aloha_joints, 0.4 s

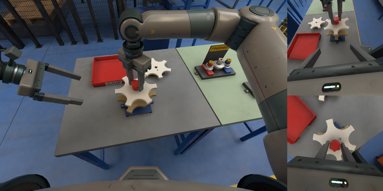R joints 94 13 -89 107 -86 91 136, 506 37 1022, 0 0 -100, -66 -75 0, 50. L joints 18 53 8 133 -81 91 -20, 452 268 1061, 25 -68 -69, -94 -34 0, 128. Torso joints 729. Base. Head 0 53. Camera 129 2 1445, 60 0 -80, 0 -100 0
[0.312, 0.927, 0.142, 2.324, -1.414, 1.582, -0.350, 1.00, 1.645, 0.225, -1.552, 1.866, -1.493, 1.583, 2.366, 0.39, 0.729, 0.000, 0.000, 0.000, 0.000, 0.924]

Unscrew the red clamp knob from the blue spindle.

[0.313, 0.927, 0.142, 2.324, -1.414, 1.582, -0.349, 1.00, 1.643, 0.224, -1.550, 1.867, -1.498, 1.587, 2.252, 0.25, 0.729, 0.000, 0.000, 0.000, 0.001, 0.923]
